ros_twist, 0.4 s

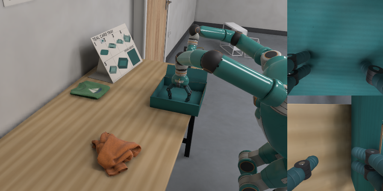R 545 -262 897, 0 38 -93, 3 92 38, 50, tips 0 -34 146, 12 33 147, -12 33 147. L 553 -15 819, -1 0 -100, 100 -3 -1, 73, tips 0 46 145, 12 -45 146, -12 -45 146. Base. Camera 383 1286 1548, 24 -84 -48, -96 -29 3

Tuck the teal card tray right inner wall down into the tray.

right_twist: {linear: {x: 0.003, y: 0.085, z: 0.042}, angular: {x: -0.51, y: 0.01, z: 0.00}}
right_gripper: {position: 0.050}
right_thumb: {thumb_x: 0.000, thumb_y: 0.000, thumb_z: 0.000}
right_index: {index_x: 0.000, index_y: 0.000, index_z: 0.000}
right_middle: {middle_x: 0.000, middle_y: 0.000, middle_z: 0.000}
left_twist: {linear: {x: 0.000, y: 0.000, z: 0.000}, angular: {x: 0.00, y: 0.00, z: 0.00}}
left_gripper: {position: 0.073}
left_thumb: {thumb_x: 0.000, thumb_y: 0.000, thumb_z: 0.000}
left_index: {index_x: 0.000, index_y: 0.000, index_z: 0.000}
left_middle: {middle_x: 0.000, middle_y: 0.000, middle_z: 0.003}
cmd_vel: {linear: {x: 0.000, y: 0.000}, angular: {z: 0.000}}
